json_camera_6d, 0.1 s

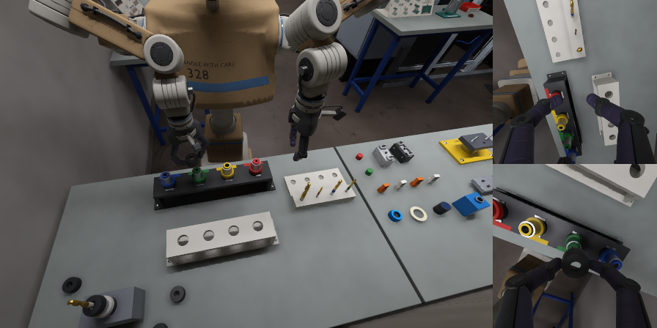R -165 -18 665, -2 59 81, -85 42 -32, 35, tips 0 -25 145, 0 26 146. L 130 -39 586, -2 59 80, 5 80 -59, 33, tips 0 25 146, 0 -25 147. Base. Camera 738, 2 -59 -81
{"right": {"position": [-0.165, -0.018, 0.665], "rotation": [0.531, 0.693, -0.488, -0.847, 0.421, -0.324], "gripper": 0.035, "thumb": [0.000, -0.025, 0.145], "index": [0.000, 0.026, 0.146]}, "left": {"position": [0.130, -0.039, 0.586], "rotation": [0.999, -0.025, 0.044, 0.046, 0.803, -0.594], "gripper": 0.033, "thumb": [0.000, 0.025, 0.146], "index": [0.000, -0.025, 0.147]}, "base": [0.000, 0.000, 0.000]}

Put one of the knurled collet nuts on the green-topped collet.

{"right": {"position": [-0.164, -0.018, 0.665], "rotation": [0.531, 0.692, -0.488, -0.847, 0.421, -0.324], "gripper": 0.020, "thumb": [0.000, 0.002, 0.134], "index": [0.000, -0.014, 0.127]}, "left": {"position": [0.131, -0.039, 0.586], "rotation": [0.999, -0.025, 0.045, 0.047, 0.804, -0.593], "gripper": 0.034, "thumb": [0.000, 0.026, 0.146], "index": [0.000, -0.026, 0.147]}, "base": [0.000, 0.000, 0.000]}
